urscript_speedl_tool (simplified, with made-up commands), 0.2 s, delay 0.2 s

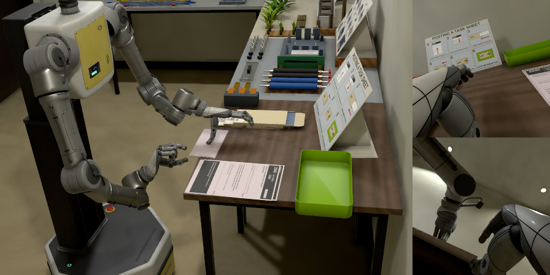R -158 994 1634, 100 0 4, 0 -100 0, 19, tips 15 26 134, 16 75 135, 7 47 80, -11 43 71. L 27 968 1694, 35 88 -33, -94 34 -9, 104, tips 6 40 114, 25 -143 112, 6 -143 112, -11 -143 108. Base. Camera 1000, -4 49 87, 100 7 0

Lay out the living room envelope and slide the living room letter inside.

right: speedl(in_tool([-0.001, 0.000, 0.002, 0.00, 0.00, 0.00]), a=5)
right: rq_move(207)
right: set_thumb([0.000, 0.000, 0.000])
right: set_index([0.000, 0.000, 0.000])
right: set_middle([0.000, 0.000, 0.000])
right: set_ring([0.000, 0.000, 0.000])
left: speedl(in_tool([0.000, 0.000, 0.000, 0.00, 0.00, 0.00]), a=5)
left: rq_move(0)
left: set_thumb([0.000, 0.000, 0.000])
left: set_index([0.000, 0.000, 0.000])
left: set_middle([0.000, 0.000, 0.000])
left: set_ring([0.000, 0.000, 0.000])
set_base([0.000, 0.000, 0.00])
